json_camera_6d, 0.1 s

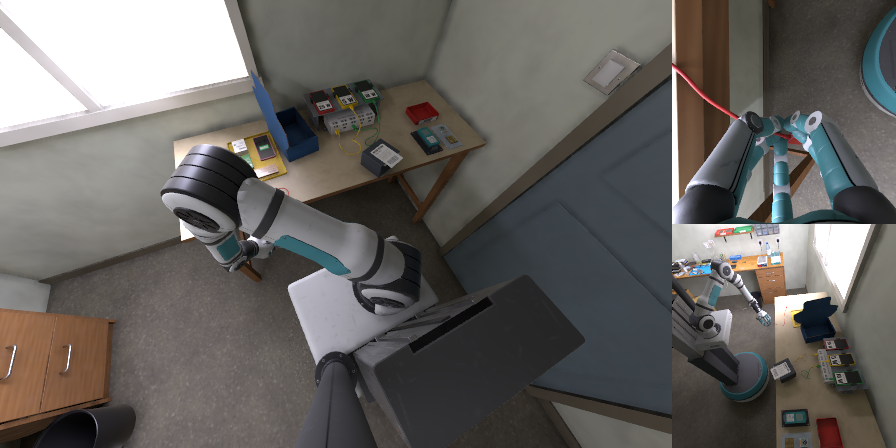R -250 58 912, 26 -16 95, -56 78 28, 15, tips 0 -12 146, 12 -4 145, 14 10 147, -13 11 147, -12 -3 147. Base. Camera 1610, 0 -46 -89
{"arm": {"position": [-0.250, 0.058, 0.912], "rotation": [0.790, 0.603, -0.109, -0.557, 0.781, 0.284], "gripper": 0.015, "thumb": [0.000, -0.012, 0.146], "index": [0.012, -0.004, 0.145], "middle": [0.014, 0.010, 0.147], "ring": [-0.013, 0.011, 0.147], "little": [-0.012, -0.003, 0.147]}, "base": [0.000, 0.000, 0.000]}

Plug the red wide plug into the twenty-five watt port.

{"arm": {"position": [-0.252, 0.047, 0.882], "rotation": [0.746, 0.645, -0.163, -0.625, 0.764, 0.160], "gripper": 0.000, "thumb": [0.000, -0.011, 0.145], "index": [0.012, -0.004, 0.145], "middle": [0.007, 0.009, 0.146], "ring": [-0.008, 0.011, 0.146], "little": [-0.010, -0.003, 0.145]}, "base": [0.000, 0.000, 0.000]}
